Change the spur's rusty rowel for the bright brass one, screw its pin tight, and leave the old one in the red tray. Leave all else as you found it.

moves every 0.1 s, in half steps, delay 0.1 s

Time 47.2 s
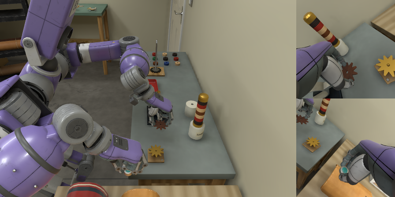C536 R490621334500600500598500518017t515531624i524562625m506563625r490543555e411598285 L515638398499600501400499496024t515481624i515427625m506456567r490460559e479592474

L502448484m500500497r500499498
L499422506
L496416536500496498500
L492428562500492500500m500499499r500499499
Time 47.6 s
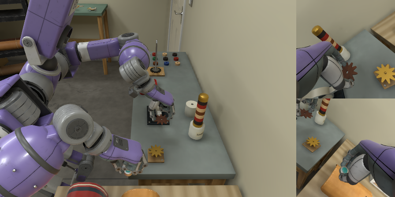C536 R490621334500600500598500518017t515531624i524562625m506563625r490543555e411597285 L515626397500600500400500496024t515481624i515427625m506456564r490459557e479586470

L487454583500486500500e481474565
L485478599500482500500e475484580
L484494605500482500500
L484498605500482500500
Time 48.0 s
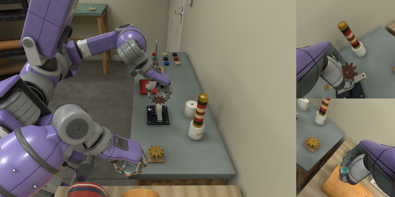C536 R490621334500600500598500518017t515531624i524562625m506563625r490543555e411598286 L512618415501600500401501485024t515481624i515427625m506455563r490458556e475581483

L485500605500482502500
L486500604500482502500
L484500605502482500500e451504577
L484500605502482500500e446502572
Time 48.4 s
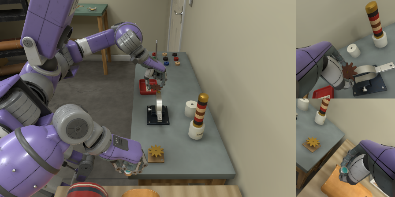C536 R490621334500600500598500518017t515531624i524562625m506563625r490543555e411598285 L509618438500600499404500472024t515481624i515427625m506455563r490458556e468583501

L484500605502482500500e442508571
L484500603500482500500e440510562
L484498601500482500500
L484502605500482502500
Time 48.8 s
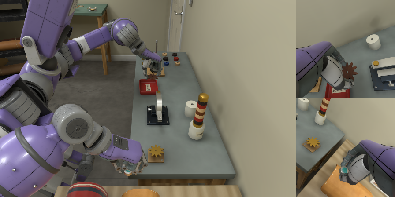C536 R490621335500600500598500518017t515531624i524562625m506563625r490543555e410597285 L506617457501600500408501461024t515481624i515427625m506455563r490458556e455585517

L484510601501482502500
L486522602502480500500
L488544586500486500500
L490568570500492500500
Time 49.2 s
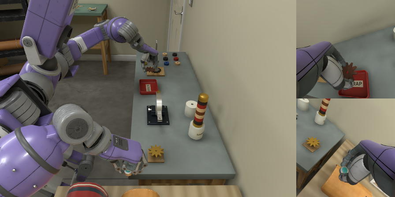C536 R490621334500600500598500518017t515531624i524562625m506563625r490543555e410597285 L502621482500600500415500447024t515481624i515427625m506455563r490458556e440589528

L493588548
L496592526
L497582514e482518506
L498560508
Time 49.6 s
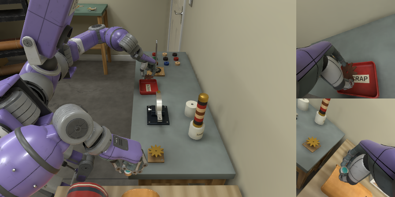C536 R490621334500600500598500518017t515531624i524562625m506563625r490543555e410597285 L501639491500600500416500446024t515481624i515427625m506455563r490458556e430597533

L499530504
hold
hold
L500500500
L500502500
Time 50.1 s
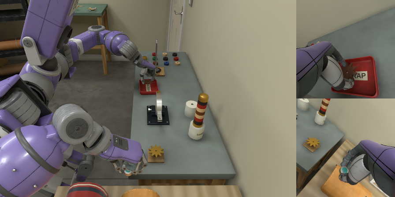C536 R490621334500600500598500518017t515531624i524562625m506563625r490543555e411598286 L501645492500600500416500446024t515481624i515427625m506455563r490458556e428598534

L500510500
L500518500
L502524500t500489499m500499499r500499500
L502524500
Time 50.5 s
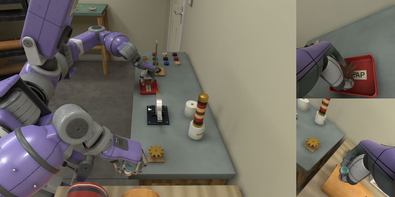C536 R490621334500600500598500518017t515531624i524562625m506563625r490543555e411598286 L501647492500600500416500446024t515481624i515427625m506455563r490458556e428599534

L500524500
L500522500t500492499i501509499
L500514500t500497500i500503500
Lt500501500i500499500
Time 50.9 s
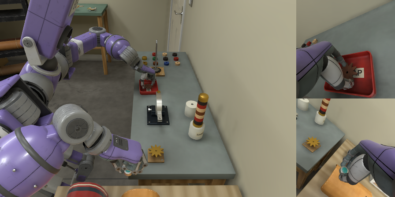C536 R490621334500600500598500518017t515531624i524562625m506563625r490543555e411598286 L501653492500600500416500446025t515481625i515427626m506454562r490457556e428600534

L500500500t500501500
Lt500501500i500498500
Lt500502500i500498500
Lt500505500i500495500m500501502r500501501
Li500495499m500502506r500501505
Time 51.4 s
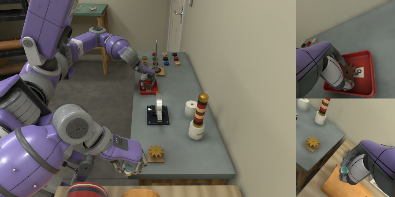C536 R490621334500600500598500518017t515531624i524562625m506563625r490543555e411598286 L501653492500600500416500446029t515484625i515425626m506454562r490457556e428601534

Lt500502500i500497500m500502507r500501505
Lt500499500m500501507r500501505
Lm500500506r500501505
Lr500501504
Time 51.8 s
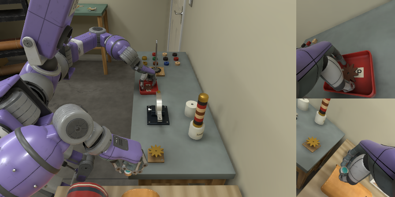C536 R490621334500600500598500518017t515531624i524562625m506563625r490543555e411598286 L501653492500600500416500446034t515487625i515420625m506457570r490458561e428601534

Lr500501503
hold
hold
L500474500
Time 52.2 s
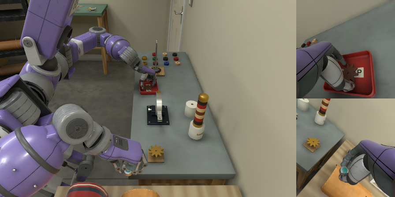C536 R490621334500600500598500518017t515531624i524562625m506563625r490543555e411598286 L501653492500600500416500446033t515486625i515420626m506457574r490460566e428601534

L500446498t500503500i500497500
L501418494t500504500
L501402488i500497500e518466492
L501394478
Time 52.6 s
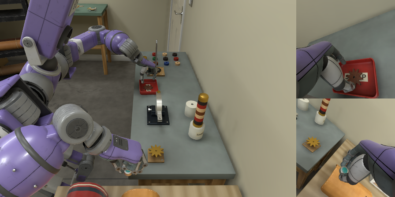C536 R490621335500600500598500518017t515531624i524562625m506563625r490543555e411598286 L501640491500600500416500446037t515489625i515418626m506457574r490460566e429598534

L504398466
L505418442502506500500
L509440418502512500500
L511466402500514500500e573468453
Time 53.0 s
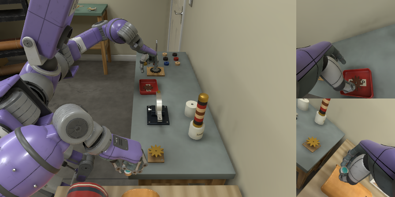C536 R490621335500600500598500518017t515531624i524562625m506563625r490543555e411598286 L502621481500600501415501448038t515490625i515417626m506457574r490460566e437591530

L511486392500516500500
L510498389500518500500
L510502389498518501500e566476437
L509502391498518501500e557464433
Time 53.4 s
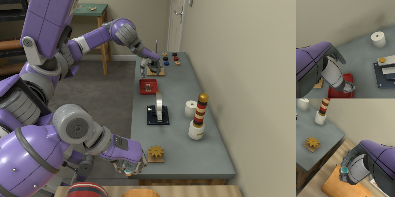C536 R490621334500600500598500518017t515531624i524562625m506563625r490543555e411597286 L504618458500600501409500459038t515490625i515417626m506457574r490460566e453585519

L509500391500516500500e556468427
L510500389500516498500e555478423
L511500392498518500500
L510500389498518500500
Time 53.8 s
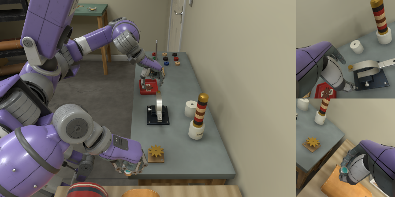C536 R490621334500600500598500518017t515531624i524562625m506563625r490543555e411598286 L506618435500600501405500470038t515490625i515417626m506457574r490460566e465579503

L510500389500518500500
L510500389500518500500
L511502392498516500500e527494412
L509508391498516500500e521494412
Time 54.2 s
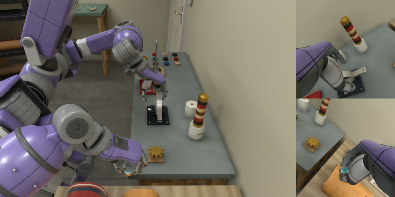C536 R490621334500600500598500518017t515531624i524562625m506563625r490543555e411598286 L508618411499600501401500483038t515490625i515417626m506457574r490460566e474578484

L508518395500518498500e517502411
L509536399500514498500e515520417
R500500500502500500500 L509554408498510500500e512528425
L507572426
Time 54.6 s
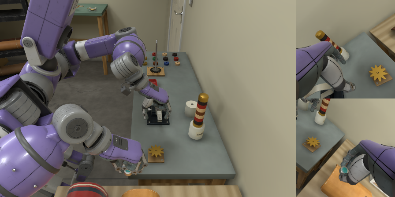C536 R490621334500600500598500518017t515531624i524562625m506563625r490543555e411598286 L510623389500600501400500494038t515490625i515417626m506457574r490460566e478579464

L506584440
L506576456e505552460
L505558470e503544470
L502532484
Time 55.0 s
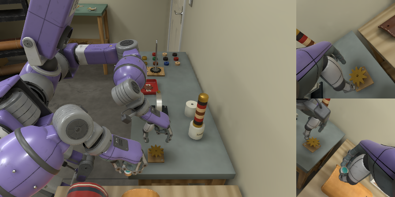C536 R490621334500600500598500518017t515531624i524562625m506563625r490543555e411598286 L511638378500600501400500495038t515490625i515417626m506457574r490460566e480588452

hold
hold
hold
hold
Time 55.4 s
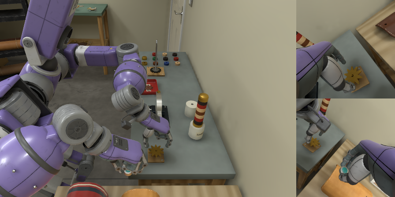C536 R490621335500600500598500518017t515531624i524562625m506563625r490543555e411598286 L511642375500600500400500495038t515490625i515417626m506457574r490460566e480591450

L500512500
L498526500500502500500
L497532497
L497528497
L499518498
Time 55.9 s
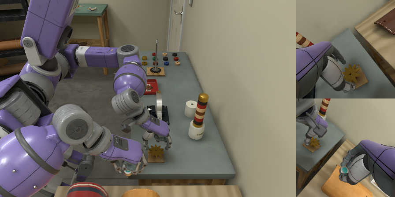C536 R490621335500600500598500518017t515531624i524562625m506563625r490543555e411598285 L511645375500600500400500496038t515490625i515417626m506457574r490460566e480594450

hold
hold
Lt500497500i500502500
Lt500495500i500504500
Li500504500
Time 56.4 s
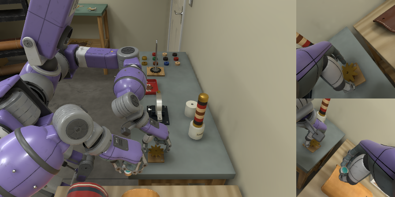C536 R490621335500600500598500518017t515531624i524562625m506563625r490543555e411598286 L511648375500600500400500496038t515489625i515417626m506457574r490460566e480595450

Lt500497500i500505500
Lt500497500i500505500
Lt500497500i500506500
Lt500496500i500506500
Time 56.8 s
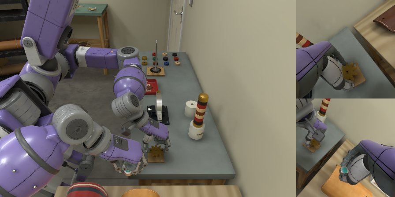C536 R490621335500600500598500518017t515531624i524562625m506563625r490543555e411598286 L511648375500600500400500496029t515484625i515424626m506457574r490460566e480595450

Lt500499500i500502500
Lt501495499i501505499
Lt501490498i501509498m500500497r500500497
Lt501488498i501511498
Lm500500497r500500497
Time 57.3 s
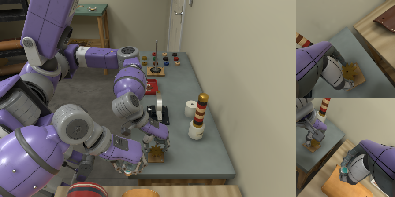C536 R490621335500600500598500518017t515531624i524562625m506563625r490543555e411598286 L511648375500600500400500496025t515482624i515427625m506457573r490460565e480595450

Lt500488498i501512498m500500497r500500497
Lm500500497
Lm500500497r500500497
L500496500
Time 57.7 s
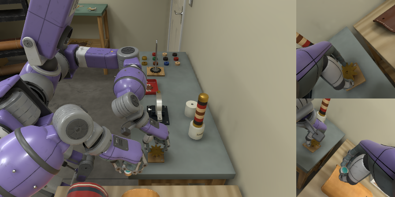C536 R490621335500600500598500518017t515531624i524562625m506563625r490543555e411598286 L511648375500600500400500496024t515481624i515428625m506457569r490460561e480595450

L500482500t501489498m500500497r500499497
L501468504
L503462515
L507464530m500499498r500499498e501474531
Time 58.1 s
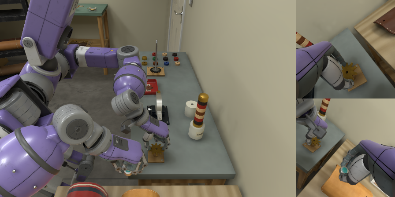C536 R490621335500600500598500518017t515531624i524562625m506563625r490543555e411598286 L511646375500600500400500496024t515481624i515428625m506457566r490459558e480594450

L512474552
L518482572
L516490572
L511494558498500500500
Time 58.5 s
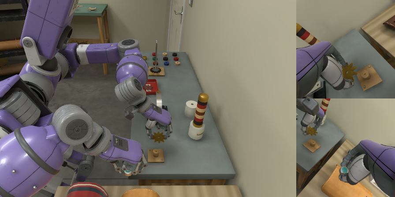C536 R490621334500600500598500518017t515531624i524562625m506563625r490543555e411598285 L514639386500600500400500496025t515481624i515428625m506456563r490458556e481590460

L506496545
L502498535e496496536
L500500518502500500500e497490514
hold
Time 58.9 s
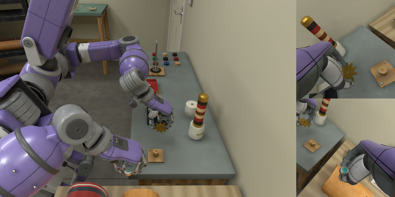C536 R490621335500600500598500518017t515531624i524562625m506563625r490543555e411598285 L515638396500600499400500496025t515481624i515428625m506456563r490458556e480590471

hold
L500502500
hold
L499500506
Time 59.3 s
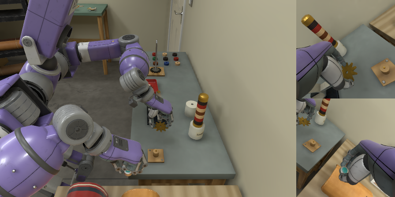C536 R490621334500600500598500518017t515531624i524562625m506563625r490543555e410597285 L515638397500600500400500496025t515481624i515428625m506456563r490458556e480589471

L500502508
L500502510
L499500512
L499500512
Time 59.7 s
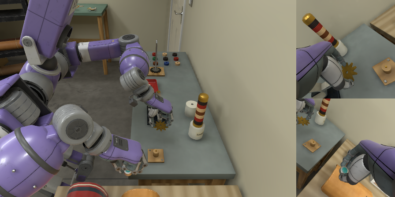C536 R490621335500600500598500518017t515531624i524562625m506563625r490543555e410597285 L515639398500600500400500496025t515481624i515428625m506456563r490458556e479589473

L499500512
L500500510
L500498510
L499500512
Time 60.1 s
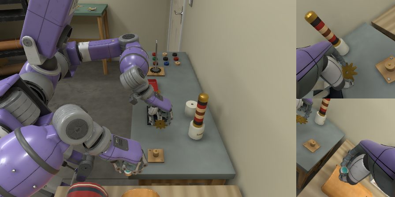C536 R490621335500600500598500518017t515531624i524562625m506563625r490543555e410597285 L515639401500600500400500496024t515481624i515428625m506456563r490458556e479590475

L499500512
L499500512
L500500510
L500500510
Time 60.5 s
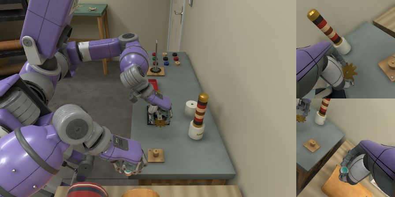C536 R490621335500600500598500518017t515531624i524562625m506563625r490543555e410597285 L515639403500600500400500496024t515481624i515428625m506456563r490458556e478590478

L500500510
L499500512
L499500512
L499500512
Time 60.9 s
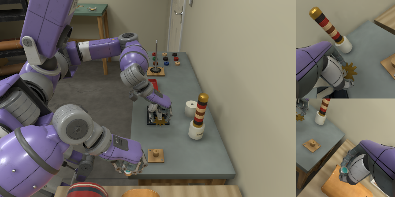C536 R490621335500600500598500518017t515531624i524562625m506563625r490543555e410597285 L515639405500600500400500496024t515481624i515428625m506456563r490458556e478590480

L500500510
hold
hold
hold
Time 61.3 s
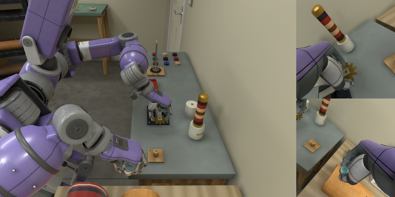C536 R490621335500600500598500518017t515531624i524562625m506563625r490543555e410597285 L514639407500600500400500496024t515481624i515428625m506456563r490458556e477590482

Lt500495499i501506499
Lt501500500i500501500
Lt500501500i500499500
Lt500501500i500498500
Ri500495498 Lt500501500i500498500
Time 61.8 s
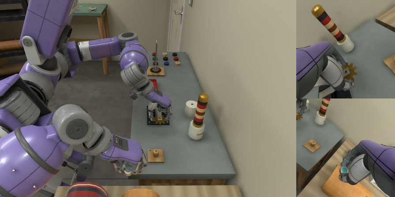C536 R490621335500600500598500518017t515531624i524562625m506563625r490543555e410597285 L514639407500600500400500496027t515483624i515426625m506456563r490458556e477590482

Lt500502500i500497500
Lt500506500i500492500m500501504r500501504
Lt500507500m500501507r500502506
Lt500503500i500496500m500501507r500502506
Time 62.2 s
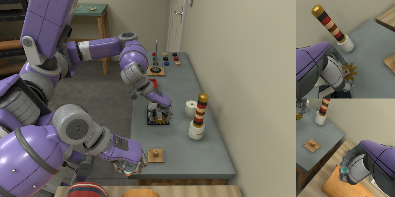C536 R490621335500600500598500518017t515531624i525562625m506563625r490543555e410597285 L514639407500600500400500496034t515487624i515420626m506456566r490459558e477590482

Lm500500506r500501506
Lt500498500i500501500m500500504r500500504
hold
Lr500500501
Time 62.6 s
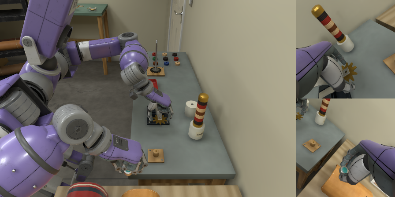C536 R490621335500600500598500518017t515531624i525562625m506563625r490543555e410597285 L514639407500600500400500496035t515488624i515418625m506457574r490460565e477590482

Lr500500501
Lm500500501
L500490500t500502500i500498500
L500470500
R505500515500496500500 L500448502
R515502542500488500500e512496501 L500430502e494458501
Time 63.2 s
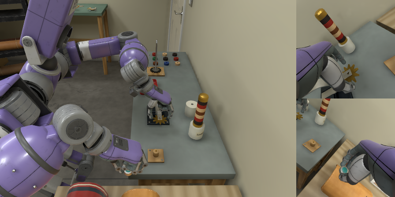C536 R490621335500600500598500518017t515531624i525562625m506563625r490543555e410597285 L515634407500600500400500496037t515489624i515417625m506457574r490460566e477589482

R524504571500480500500e560480508 L496422518e487454513
R530504591498476501500 L486426542500504500500e478462542
R533502602498472500500 L476444568500508500500e467476572
R534504607500470498500 L469466589500510500500
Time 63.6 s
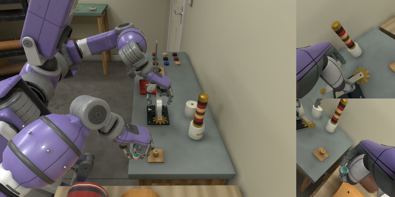C536 R495622351500600499594501533017t515531624i525562625m506563625r490543555e422593287 L512619413501600500400501498038t515489624i515417625m506457574r490460566e474580486

R535504605502472500500 L467486597500512500500
R536504607502472500500e592470544 L466490599500512502500
R534504607500472498500e589472552 L466492599500510502500
R534504607500470498500t502511497m499493497e587478559 L464492600502510500500
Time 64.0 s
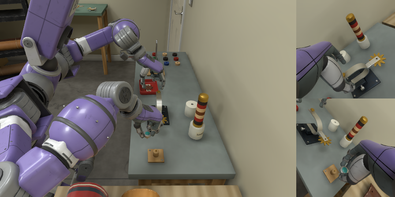C536 R502622371499600500587501550017t515531624i525562625m506563625r490543555e442587295 L506615431501600499400501505038t515489624i515417625m506457574r490460566e464581506

R533504604500470500500e582488562 L465492598502512500500
R534504607500470500500e580486572 L464490600500512502500
R532506598502474499500 L466490599500510502500
R529512587502476499500 L466492599500510500500
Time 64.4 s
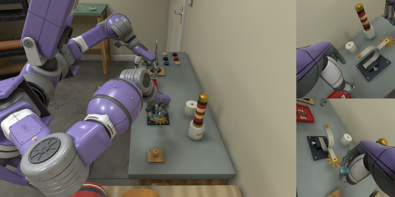C536 R510624396499600499571501570017t517531624i525562625m505563625r490543555e461583309 L498613456501600499401501515038t515489624i515417625m506457574r490460566e446585524

R520520562500482498500 L469492587500510500500
R512530536500490500500 L474494574500508502500
R505528514 L482496549501504502500
R502516500 L493498521502502500500
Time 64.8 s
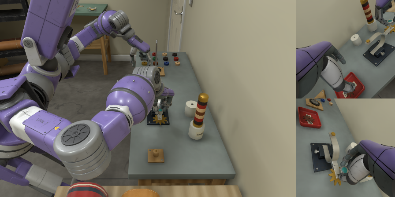C536 R514628408500600500563501577017t517531624i525562625m505563625r490543555e470585320 L492612472501600499402501520038t515489624i515417625m506457574r490460566e426590534

Rt500512496m501495498
hold
hold
R500500500
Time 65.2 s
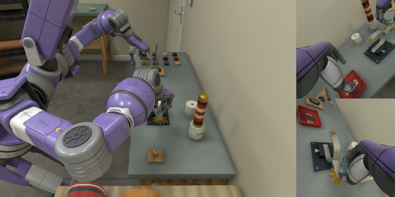C536 R514630408500600500563500577017t516531624i525562625m506563625r490543555e470586320 L491612475500600500402500521038t515489624i515417625m506457574r490460566e423591535

R500504498
R500508498
R500510498
R500510500
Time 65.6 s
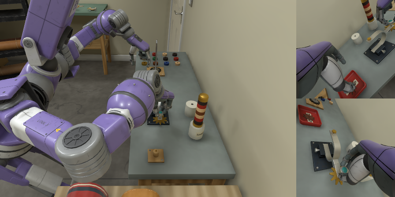C536 R514631408500600500563500577017t516531624i525562625m506563625r490543555e470586320 L491612475500600500402500521038t515489624i515417625m506457574r490460566e424591535

R500510500
R500510500
R500510500
R500508500
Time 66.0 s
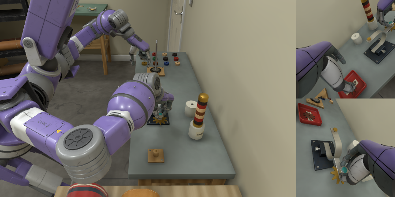C536 R514633408500600500563500577017t516531624i525562625m506563625r490543555e470587319 L491612475500600500402500521038t515489624i515417625m506457574r490460566e424591535

Rt499512497i498495499
R500502500 L500500500
R500500500
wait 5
R502502500
R502502500500506498500
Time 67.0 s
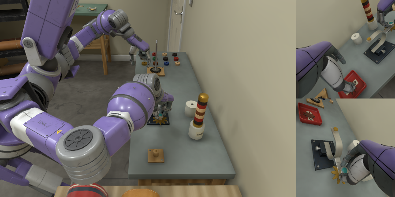C536 R514633408500600500564500577017t516530624i524562625m506563625r490543555e470588319 L491612474500600500402500521038t515489624i515417625m506457574r490460566e424591535

R502502500500538500500
R502502500500574500500e513492522
R502502500500596500500
R502502500500608500500
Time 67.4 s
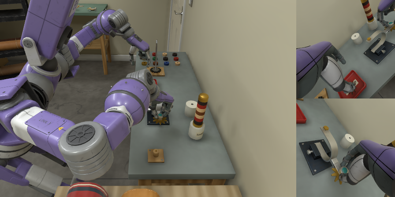C536 R514633408500600500586500550017t515530624i524562625m506563625r490543555e471586321 L491612475500600500402500521038t515489624i515417625m506457574r490460566e424591535

R502502500500614500500
R502502500498614500500
R502502500498614500500e530468608
R500504500498612500500e514442608
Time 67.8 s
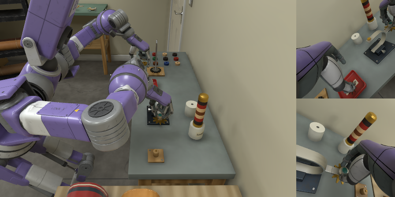C536 R514633408500600501596500471017t514530624i524561625m506563625r490543555e479583337 L491612475500600500402500521038t515489624i515417625m506457574r490460566e424591535

R500502500498612500500e501430611
R500502500500612502500e495448601
R500502498500614500500e495474589
R500502500500612500500t502512496e497492583
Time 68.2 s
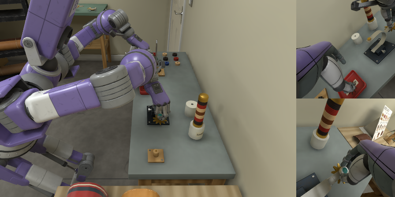C536 R515633408500600500542500409017t514530624i524561625m506563625r490543555e480571359 L491612475500600500402500521038t515489624i515417625m506457574r490460566e424591535

R500502500500582500500t501506498i500498499m500498499
R498502500500538500500t499500500i500501500m500501500
R498502500t500499500
Rt500499500i500502500m500502500
